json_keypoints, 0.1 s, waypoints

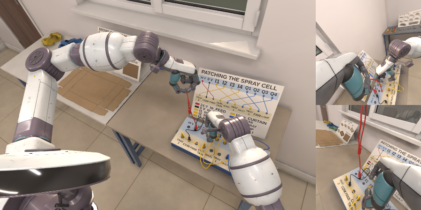R 665 -108 185, -13 21 -97, 87 49 -1, 20, tips 24 30 133, 25 86 135, 9 55 93. L 670 -2 414, -15 -16 -98, -74 68 0, 0, tips 24 -50 135, 28 -65 136, 9 -56 78. Base. Camera 165 -299 1084, 46 43 -78, 54 -83 -14
{"right": {"points": [680.3, -133.8, 300.8, 647.5, -118.2, 184.8, 682.1, -98.5, 184.5], "thumb": [24.1, 30.3, 133.0], "index": [25.3, 86.3, 134.6], "middle": [8.5, 54.6, 93.1]}, "left": {"points": [687.6, 16.6, 530.9, 662.8, 4.6, 413.6, 677.5, -9.0, 413.6], "thumb": [24.2, -49.5, 134.5], "index": [27.7, -65.2, 135.9], "middle": [8.8, -55.8, 78.5]}, "base": [0.0, 0.0, 0.000]}

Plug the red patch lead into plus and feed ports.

{"right": {"points": [681.2, -133.3, 301.0, 647.5, -118.0, 185.0, 683.0, -97.5, 184.6], "thumb": [24.0, 30.2, 133.0], "index": [25.3, 86.4, 134.7], "middle": [7.8, 54.6, 92.6]}, "left": {"points": [678.6, -3.8, 535.7, 652.6, -18.3, 419.0, 667.4, -31.7, 419.1], "thumb": [24.3, -54.5, 131.6], "index": [28.6, -60.4, 133.1], "middle": [8.8, -55.8, 79.5]}, "base": [-0.7, -0.2, 0.001]}
